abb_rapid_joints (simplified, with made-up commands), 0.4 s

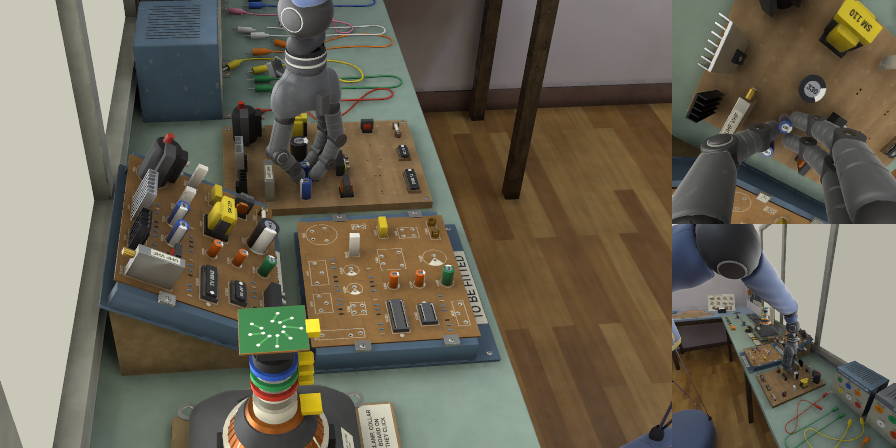R joints 108 23 -126 93 -61 15 -67, 825 -129 805, 0 0 -100, -70 -72 0, 6, tips 0 -16 177, 15 17 179, -15 9 177. Torso joints 603. Base. Camera 623 946 1591, 11 -76 -64, -99 -16 3
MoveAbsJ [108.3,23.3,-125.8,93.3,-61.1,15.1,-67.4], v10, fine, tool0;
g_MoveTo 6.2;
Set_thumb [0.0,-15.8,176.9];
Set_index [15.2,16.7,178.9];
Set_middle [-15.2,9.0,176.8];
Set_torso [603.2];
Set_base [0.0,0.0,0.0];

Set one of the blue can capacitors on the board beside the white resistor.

MoveAbsJ [109.4,23.5,-125.0,93.6,-62.2,16.0,-66.4], v50, fine, tool0;
g_MoveTo 0.0;
Set_thumb [0.0,-11.6,175.1];
Set_index [15.2,11.8,177.1];
Set_middle [-15.2,9.0,176.6];
